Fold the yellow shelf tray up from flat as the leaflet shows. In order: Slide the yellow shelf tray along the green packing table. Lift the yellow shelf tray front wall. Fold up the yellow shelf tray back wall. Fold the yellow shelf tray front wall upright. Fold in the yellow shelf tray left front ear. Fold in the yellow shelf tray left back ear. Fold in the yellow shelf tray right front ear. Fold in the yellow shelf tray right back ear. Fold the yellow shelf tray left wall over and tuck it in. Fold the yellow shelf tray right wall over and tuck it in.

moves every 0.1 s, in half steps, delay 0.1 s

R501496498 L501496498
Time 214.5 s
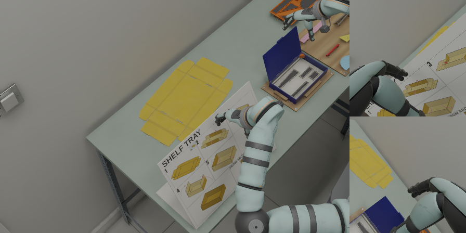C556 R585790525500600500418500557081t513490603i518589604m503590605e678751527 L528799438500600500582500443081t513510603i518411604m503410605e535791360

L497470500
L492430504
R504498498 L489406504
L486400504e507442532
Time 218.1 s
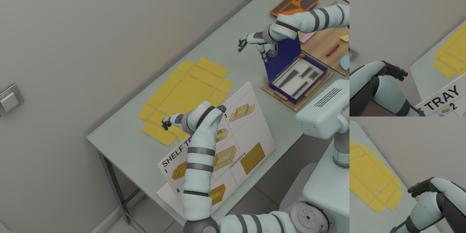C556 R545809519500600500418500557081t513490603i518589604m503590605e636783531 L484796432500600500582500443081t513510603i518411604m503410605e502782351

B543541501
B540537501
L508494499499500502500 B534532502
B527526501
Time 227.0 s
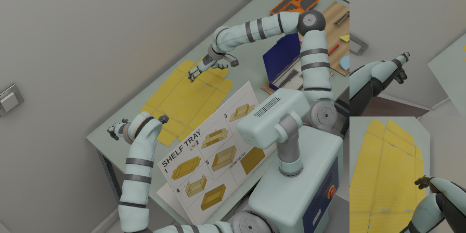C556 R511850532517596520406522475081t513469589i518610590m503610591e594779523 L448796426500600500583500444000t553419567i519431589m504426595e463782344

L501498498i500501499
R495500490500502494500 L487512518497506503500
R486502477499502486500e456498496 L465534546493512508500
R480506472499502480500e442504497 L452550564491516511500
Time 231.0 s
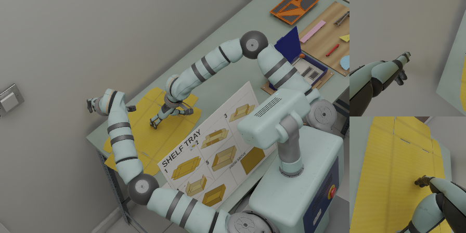C556 R475865488530594518409534478081t513469589i518610590m504616588e547782506 L413832472471594482552500414000t554420567i519432588m504429594e461806392

R468510454m505497502
R479510466m504496503
R487510475m503496503e471516475
R495510485
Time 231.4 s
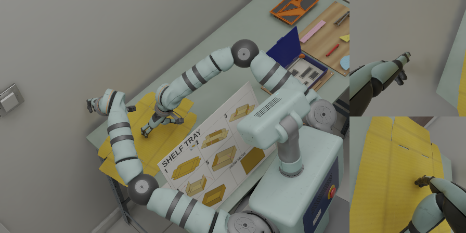C556 R468865480530594517409534477081t513469589i518610590m506614589e539784499 L413832472471594482552500414000t554420567i519432588m504429594e461806392

Rm502497503
Rm502497503
Rm501497504
hold
R501508493
R496510489m501497504
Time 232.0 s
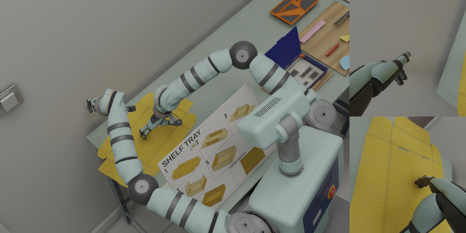C556 R467865479530594517409533477081t513469589i518610590m505612590e538784497 L413832472471594482552500414000t554420567i519432588m504429594e461806392

R492510482
R488510477
R491512477m504503500
R494512482m505505499
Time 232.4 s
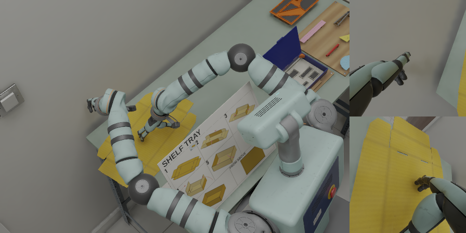C556 R464865476530594518409534477081t513469589i518610590m501605593e536785494 L413832473471594482552500414000t554420567i519432588m504429594e461806392

R499512489m506507498
Rm506508498
Rm507510497
Rm507510497
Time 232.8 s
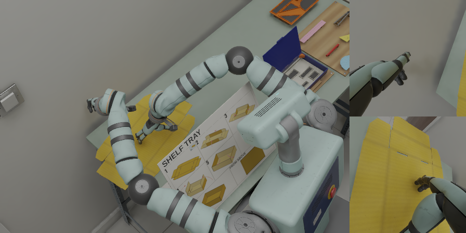C556 R463865474530594518409534478081t513469589i518610590m501605593e535786493 L413832472471594482552500414000t554420567i519432588m504429594e461806392

R503508497m507509497
R503494497m505506499
R507482504
R526482531m502500501
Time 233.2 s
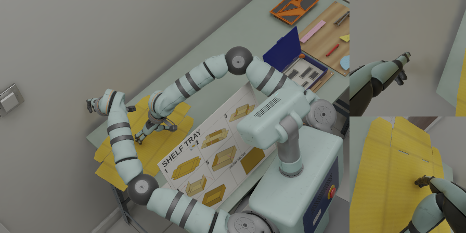C556 R463865473531593518409535477081t513469589i518610590m507615589e534786493 L413832472471594482552500414000t554420567i519432588m504429594e461806392

R546490553500498497500m496496502e531488537
R537502540m495494502e518502528
R514512515e501512508
R504516501e492516501
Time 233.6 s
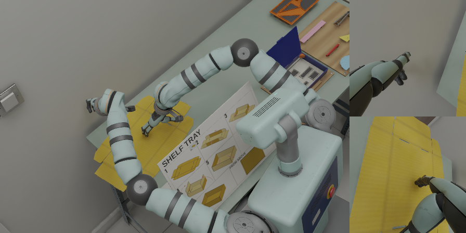C556 R469863481533593518410537476081t513469589i518610590m506613591e540783499 L413832472471594482552500414000t554420567i519432588m504429594e461806392

R504512498m499499500
hold
R504510501
R500508497
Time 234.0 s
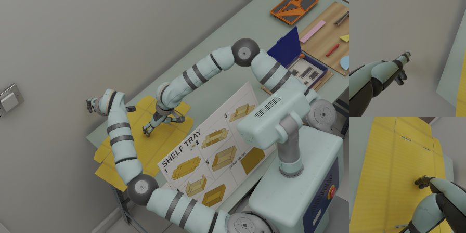C556 R470865482532593518410535476081t513469589i518610590m503611590e540783499 L413832472471594482552500414000t554420567i519432588m504429594e461806392

R497508495
R494508489m500500502
R490508484
R492508485m502504501
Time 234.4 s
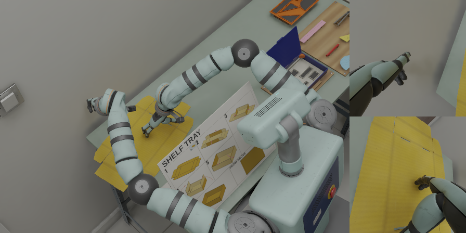C556 R469865481531593518409535476081t513469589i518610590m502607591e539784499 L413832472471594482552500414000t554420567i519432588m504429594e461806392

R495508490m503506500
R498508493501498493500m504508499
Rm504509498
R503510497m505508498
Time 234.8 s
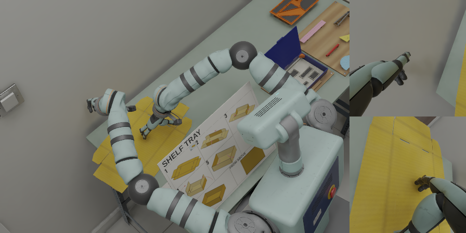C556 R467865479531593518409535476081t513469589i518610590m501607592e538785497 L413832472471594482552500414000t554420567i519432588m504429594e461806392

Rm505509497
Rm505508497 L500500497
R503498497 L502518501
R505484497501498493500m505506498 L505542507
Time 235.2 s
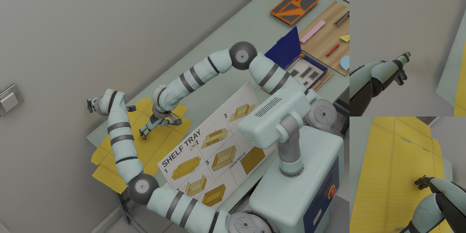C556 R467865479531593518409535476081t513469589i518610590m503611591e538785497 L413832472471594482552500414000t554420567i519432588m504429594e461806392

R517478496500486494500m503502499 L508552509
R535478493498472496500m498496501 L513550509
R543482493497466497500m497494502 L516552509
R543488493495464496500m497495502 L515552510
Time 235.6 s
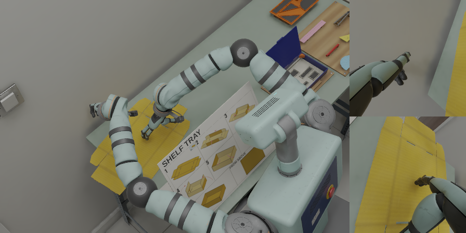C556 R470862478532593521414537466081t513469589i518610590m507616589e540783500 L413843474471594482552500415000t554420567i519432588m504429594e460812392

R541498493495464496500e514510523 L511554509
R538504493495464496500m499499500 L506556508
R538508490495464496500 L508554507
R536512489495466496500 L509554502
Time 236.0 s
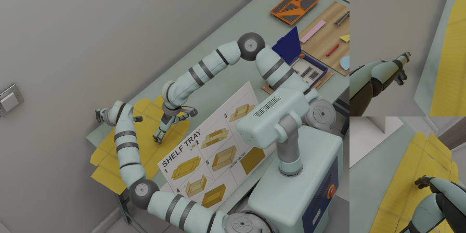C556 R479861477527593526427537442081t513469589i518610590m504611591e546784506 L416856477471594482552500414000t554420567i519432588m504429594e461818394

R525512493497478497500 L508554499e505524504
R511514496 L508554497
R503516500500498500500 L504534495
R503516503
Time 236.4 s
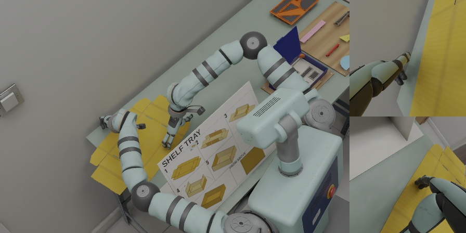C556 R484864476523593529439537430081t513469589i518610590m503611591e547787509 L417869477471594482552500415000t554420567i519432588m504429594e461824394

R504516501m500501501
R503514503
hold
hold
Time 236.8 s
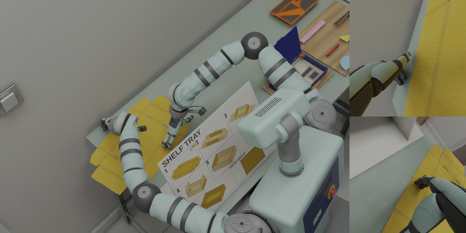C556 R484865476521594527438534429081t513469589i518610590m503610589e548788511 L417870477471594482552500414000t554420567i519432588m504429594e462825394

Rm500501503
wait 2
Rm499501503
hold
R503512500 L500498497
Rm499502503
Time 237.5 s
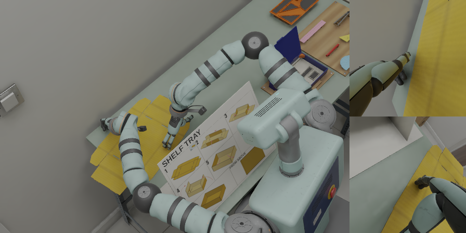C556 R484865476520594526438533429081t513469589i518610590m504610591e549789511 L417870477471594482552500414000t554420567i519432588m504429594e462825394

hold
hold
hold
Rm499502501 L497504492501498498500
L496510486
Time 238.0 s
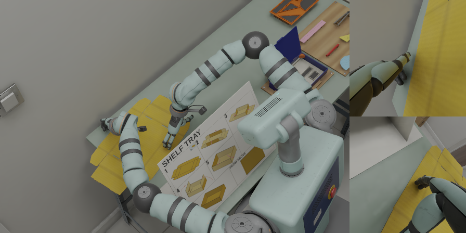C556 R484865476520595526438533429081t513469589i518610590m504611592e549789511 L417870477471594482552500414000t554420567i519432588m504429594e462825394

L500508487
L506504490
Rm499502500 L508504491
L508504491
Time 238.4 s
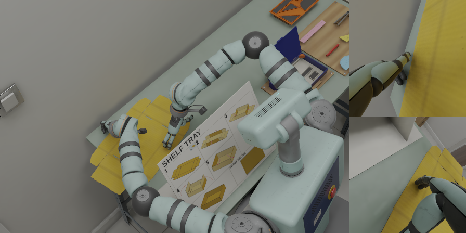C556 R484865476520595526438533429081t513469589i518610590m504611592e549789511 L417871475471594483552500415000t554420567i519432588m504429593e460826391

Rm499502500 L507498492
Rm499502500 L504490495
L503480497500500500500i501504500
L503474497501500498500
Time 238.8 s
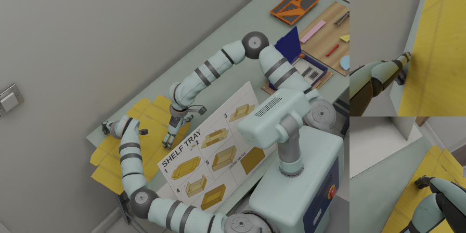C556 R484865476520594526438533429081t513469589i518610590m504610591e549789511 L418871474471594483553500415000t554420567i519430588m504429593e460825389

L503480497509496487500i501505499
L501490496515494476500
Rm498502501 L501498496519494472500i500506499
L503500497521494470500
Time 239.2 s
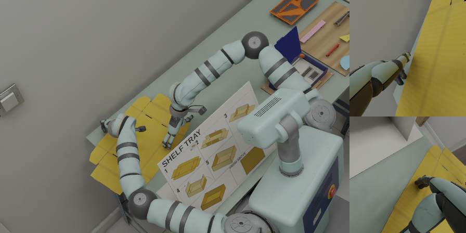C556 R484865476520594526438533429081t513469589i518610590m504611590e549789511 L419867474480597488555501417000t554420567i520430589m504429594e459824388

L504498495521490470500i500507498
L504498495521488473500
L505500497521488473500
L507500498521486473500i501507498
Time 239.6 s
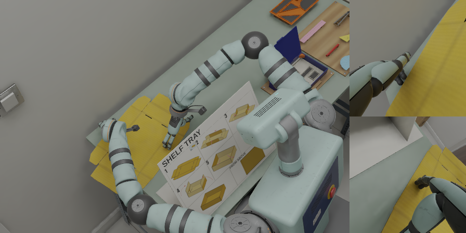C556 R484865476520594526438533429081t513469589i518610590m504610590e549789511 L419867474502600503562501421000t554420567i519431589m504429594e458827385

Rm497503502 L508500499520480480500
L511500499519474484500i501508498
L511500499516472485500i500508498
L511498502515472486500
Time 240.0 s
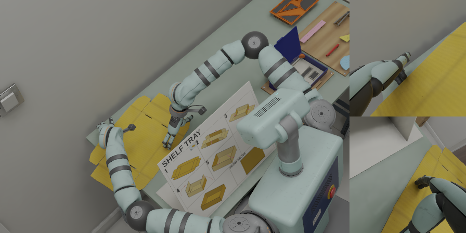C556 R484865476520594526438533428081t513469589i518610590m504610591e549788511 L421868475516597519573501432000t554420567i520431588m504429594e457829381

L511498502513470491500i500509498e496502489
Rm496503500 L511500502511466494500i500509498e498500493
L511498502510466495500e500502500
R502514501508502491500 L513494503508466497500i499509498
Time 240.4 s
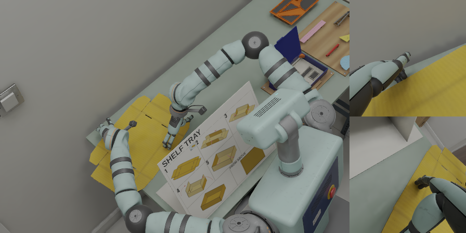C556 R484865476520595526438533428081t513469589i518610590m504610591e549789511 L422867476517593532588500452000t554420567i520431588m504429594e457830378

L514484502505464497500
L516468500501468496500
Rm495503500 L521442494496488489500i498510497
L526420485492506482500
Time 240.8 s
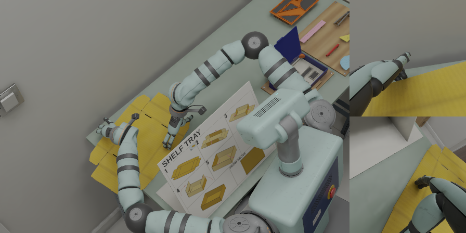C556 R484865476520594526439533428081t513469589i518610590m505610591e549789511 L424863476510591540597499476000t554420567i520431588m504429594e457828380

L535412478489516480500m500500499
Rm494503501 L542414470487518481500i499510497
L550420464483520483500
Rm494503501 L555428461481520486500i500507499
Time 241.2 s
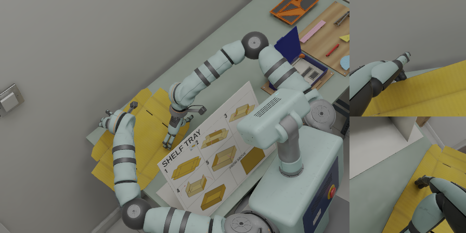C556 R484865476520594526439533428081t513469589i518610590m505611590e549789511 L431845472526591531594484469000t554420567i519435587m504429593e455817378

Rm494503501 L558436457482520487500i500503501
L559442456482520487500i500500502
L560452454482518487500i500498502
L557464459485516490500i500498501
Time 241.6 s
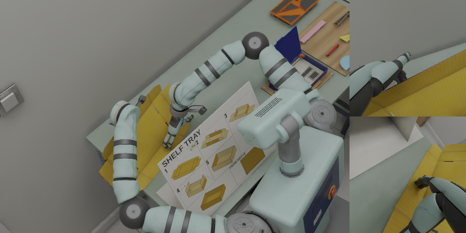C556 R484865476520594526439533428081t513469589i518610590m504611591e549789511 L444831462538592514586471459000t554420567i519440586m504429593e455807375

L534480473491510495500i500497501
Li500496501
Rm494502501 L498498499i500496501
Li500496500
